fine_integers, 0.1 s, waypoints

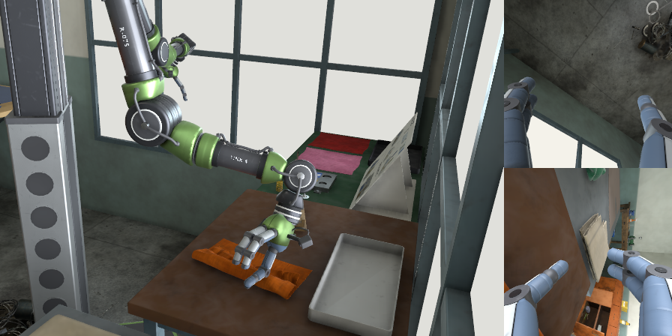R 325 -489 76, -71 -58 -40, -31 -25 92, 50, tips 0 -34 146, 12 33 147, -12 33 147. L 253 741 164, 0 0 -100, -100 0 0, 126, tips 0 75 145, 12 -74 147, -12 -74 147. Base. Camera 125 -1246 593, 24 90 -35, 97 -24 5
32487,-48924,7560,18278,-8750,-5742,5041,0,-3449,14572,1152,3302,14673,-1152,3303,14660,25347,74115,16434,22199,-22193,7,12610,0,7518,14543,1152,-7409,14653,-1151,-7409,14653,0,0,0

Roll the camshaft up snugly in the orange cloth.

32543,-48901,6441,18269,-8751,-5750,5080,0,-3423,14569,1151,3330,14677,-1152,3399,14672,25360,74099,16454,22207,-22203,2,12610,0,7520,14542,1151,-7410,14652,-1152,-7410,14652,1,10,13
